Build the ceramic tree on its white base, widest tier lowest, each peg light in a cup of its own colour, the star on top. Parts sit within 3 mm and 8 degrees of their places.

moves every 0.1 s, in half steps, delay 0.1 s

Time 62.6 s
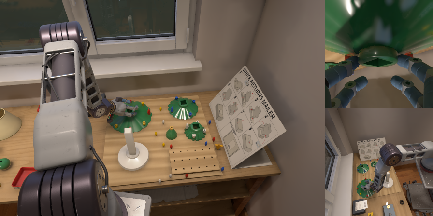C547 R451711449547565559422500563054t518464647i518534647m482524647r482475647e428578389

Rm500494500r500505500
Rm500494500r500505500
Rm500494500r500505500
Rm500494500r500505500
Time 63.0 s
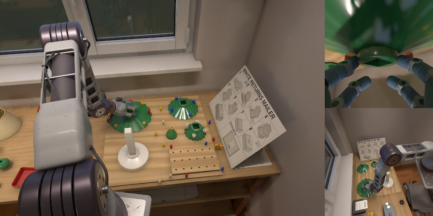C547 R451711449548565559422500563054t518464647i518535646m482517647r482481647e428578389

Rm500494500r500505500
Rm500494500r500505500
Rm500494500r500505500
Rm500494500r500505500
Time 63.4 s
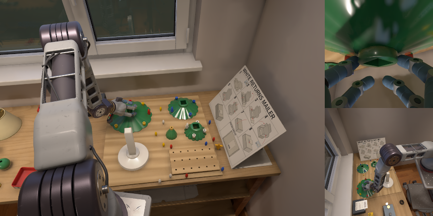C547 R451711449547565559422500563054t518464647i518535646m482511647r482486647e428578389

Rm500494500r500505500
Rm500495500r500506500
Rr500506500
Rm500498499r500503499
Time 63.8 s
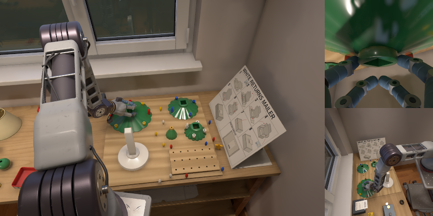C547 R451711449547565559422500563054t518464647i518535646m482506648r482492647e428578389

Rt500510499i500486498m500486494r500512494
Rt500501500i500499500m500498499r500503499
Rt500502500i500497500m500495498r500504499
Rt500511497i500484496m500483491r500516492
Rt500521494i500471491m500472483r500528484
Rt500524493i500466489m500468479r500532480
Ri500467489r500531480
Rt500524493i500467488m500468479r500532480
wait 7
R500494500496500503500
R502486501493500505500
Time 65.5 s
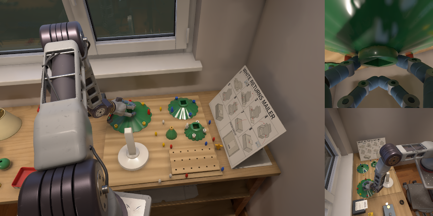C547 R451711449547565559422500563048t518468646i518532646m482504646r482494646e429578389

R502466501495508506500
R501448498496518503500
R499426493499528502500
R498416486499536502500
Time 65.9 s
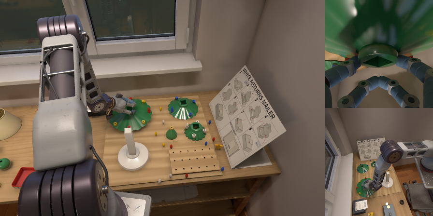C547 R452703449550569553427500569048t519468646i518532646m482504646r482494646e428569386

R500408478499540502500
R501410471497542501500
R505410464497542501500
R505412460499542502500
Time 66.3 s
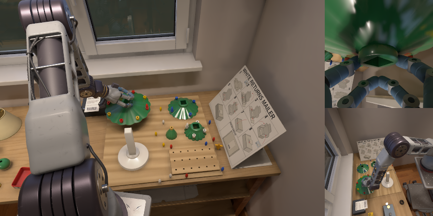C547 R452685444562569536450500586048t519468646i518532646m482504646r482494646e426555380

R509416453500542500500
R509418448500542500500
R510424445497542501500
R510428440499542502500
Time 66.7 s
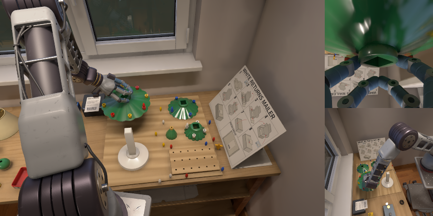C547 R454668434570570517477499597048t519468646i518532646m482504646r482494646e427543374

R510436436499540502500
R512442432499540502500
R512452428499542502500
R514460424500542500500
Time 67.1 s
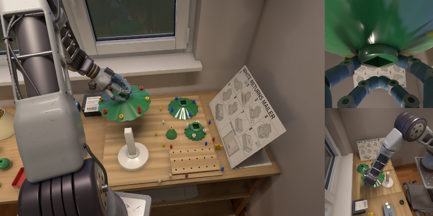C547 R457656420571571496505500600048t519468646i518532646m482504646r482494646e430534367

R515470418500542500500
R514480415499542502500
R513490412499542502500
R514500411499540502500
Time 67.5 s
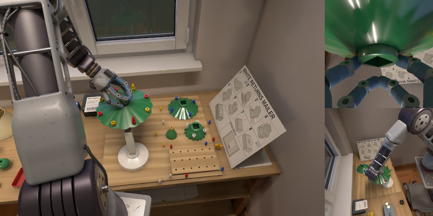C547 R460650399565571473538500592048t519468646i518532646m482504646r482494646e434528363

R515510413499540502500
R515518422499538502500
R511524447502528501500
R507524470502516501500
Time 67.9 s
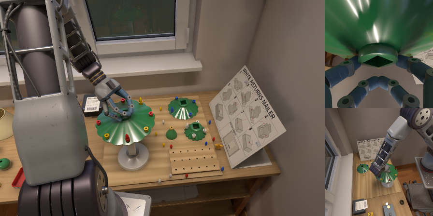C547 R462653384556572459559500581048t519468646i518532646m482504646r482494646e438527363

R502514487500508500500
hold
hold
hold
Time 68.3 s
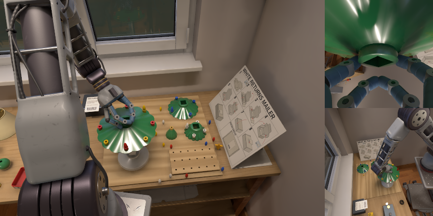C547 R463656381554571456563500578048t519468646i518532646m482504646r482494646e439528364

R499506502
R499518502498500499500
R500526500
R500530500
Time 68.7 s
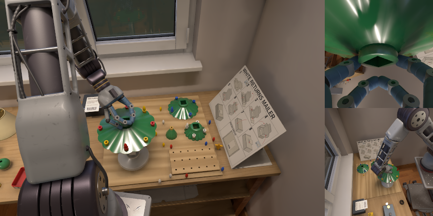C547 R463659381555571455563500578048t519468646i518532646m482504646r482494646e438531367

R500538500
R499554502
R499568502
R499578502502498501500
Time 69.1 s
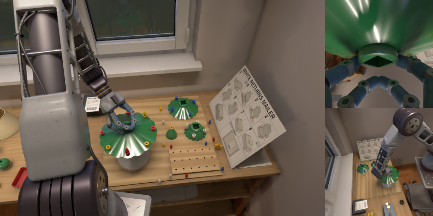C547 R463669381555571455563500578048t518468646i518531646m482504646r482494646e437539373

R499584502
R497584501
R497584501
R499580502
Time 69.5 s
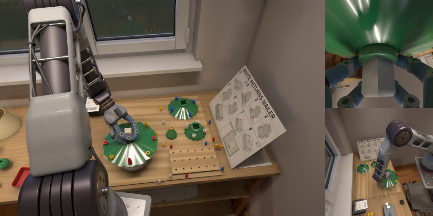C547 R463687381555571456563500578048t518468646i518532646m482504646r482494646e435554382

R499568502
R499554502t500518495i500474492m500475485r500525486
R499532502t500506499i500491498m500491496r500509496
R499512502t500499500i500500501m500500501r500500501
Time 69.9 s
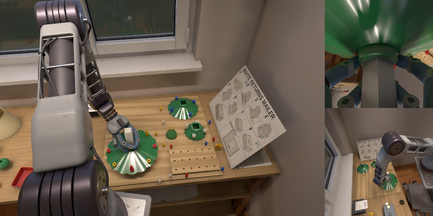C547 R463700381555571456563500578048t518467646i518532646m482504646r482494646e434565386

Ri500501500m500501500r500499500
hold
Rt501500500i500501500m500500499r500500499
Rt500498500i500502500m500502499r500498499
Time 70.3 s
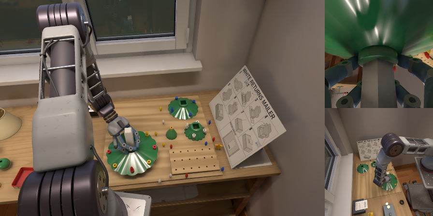C547 R463701382555571456562500578054t519464646i518534646m482507647r482491647e434564386

Rt500494500i500506500m500507499r500493499
Rt500494500m500510500r500490500
R501486498t500498500i500502500m500510500r500490500
R501460498498502499500t500497500i500503500m500514500r500486500
R501428498t500494500i500506500m500517500r500482500
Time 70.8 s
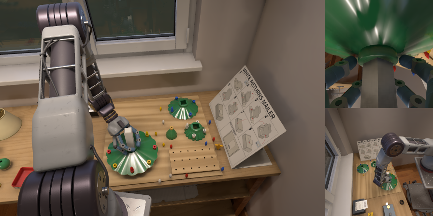C547 R463699381555571456563500578063t519460646i518539646m482516646r482482646e434561385

R500404500t500493500i500507500m500519500r500482500
R501390498t500496500i500504500m500515500
R502388501500502500500t500500501i500501500
R512400504504508505500t500502500i500499500m500504500
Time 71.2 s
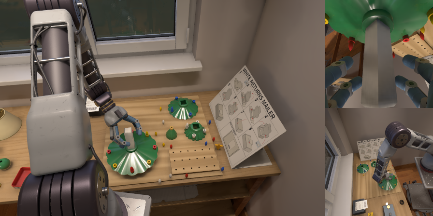C547 R463679381555571456563500578075t519454646i518544646m482536647r482464646e436543376

R531420509510518512500t500503500i500498500
R554450514514528516500t500503500i500496500m500496500r500504500
R572478521515532514500t500506500i500493500m500492500r500507500
R586500526516534513500t500508500i500491500m500489500r500510500
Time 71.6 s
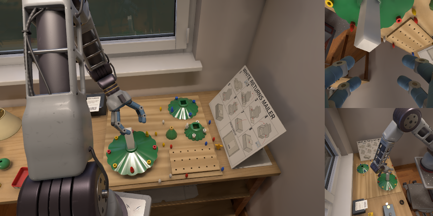C547 R472664384539580454576500565067t519458647i518541646m482535647r482465646e451531368

R594516528516534513500t500510500i500489500m500488500r500511500
R597526525517534511500t500511500i500489500m500488500r500512500
R596536527516534508500t500511500i500488500m500495500r500506500
R595540526517534506500t500511500i500488500m500495500r500504500
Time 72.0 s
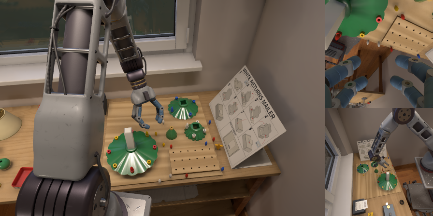C547 R489668389523587456588500547045t519469647i518530647m482522647r482477646e470534369

R595544526517534506500t500505500i500499500m500498500r500501500
R593546525518534505500t500506498i500492498m500488497r500511497
R591548524516534504500t500502500i500499500m500499500r500501500
R589548523517534502500i500498500m500500501
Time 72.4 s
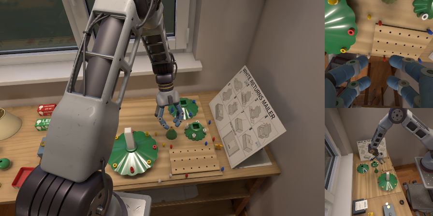C547 R508678395509592463597500523027t519478646i518521646m482516645r482483645e487542370

R589548523518536500500t500508498i500489497m500491497r500509497
R586548521518536500500t500501500i500500501m500502500r500499500
R586550521518534500500t500502500i500498500m500499500r500502500
R586550521519534498500t500498501i500504502m500507502r500495502
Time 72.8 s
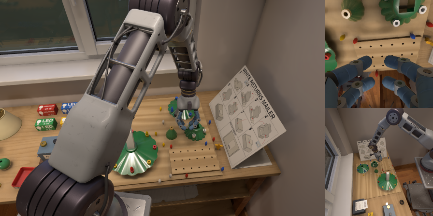C547 R526688400499596473600500498019t519482646i518517646m482514645r482485645e502552369

R585550523520534497500
R581550521518534496500
R581550521519534494500
R579552520520534492500
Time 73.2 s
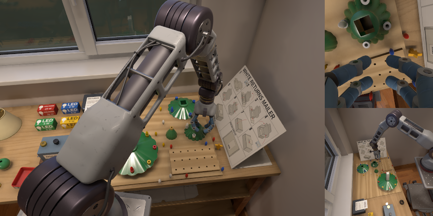C547 R544699405496599486596500473022t519481646i518519647m482519647r482482646e514563367

R575552520518534491500
R561548518514528494500
R539540511510518494500
R520528506506508496500
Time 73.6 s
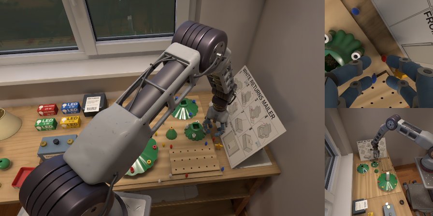C547 R558709409498600498588500452022t519481646i518519647m482519647r482482646e521573366

R505514503
R502502501
hold
hold
